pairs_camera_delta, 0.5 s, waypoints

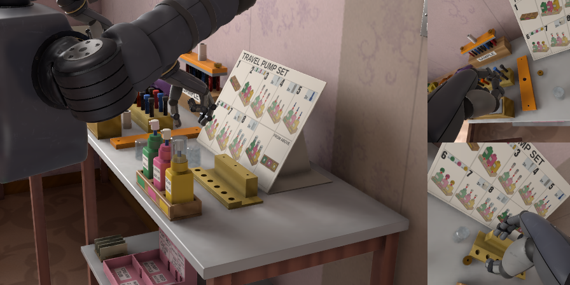R -56 -52 1479, 0 94 33, 93 -12 34, 44, tips 15 17 125, 24 76 125, 6 77 125, -10 40 66, -22 39 59. L -287 -217 1598, -1 94 33, -67 24 -70, 0, tips 33 -78 95, 29 -110 121, 5 -41 64, -10 -38 59, -22 -37 55. Base. Camera 1413, 1 -94 -34

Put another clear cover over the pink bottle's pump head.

R: position x=+5 y=+39 z=+83 rotation rx=+0.4 ry=-9.4 rz=-3.6 grip=+1 thumb thumb_x=+0 thumb_y=+0 thumb_z=+0 index index_x=+0 index_y=+0 index_z=+0 middle middle_x=+0 middle_y=+0 middle_z=+0 ring ring_x=+0 ring_y=+0 ring_z=-1 little little_x=+0 little_y=+1 little_z=+0 | L: position x=+0 y=+0 z=+0 thumb thumb_x=+1 thumb_y=-1 thumb_z=+0 index index_x=+0 index_y=+0 index_z=+0 middle middle_x=+0 middle_y=+0 middle_z=+0 ring ring_x=+0 ring_y=+0 ring_z=+0 little little_x=+0 little_y=+0 little_z=+0 | base forward=+0 left=+0 turn_left=+0.0
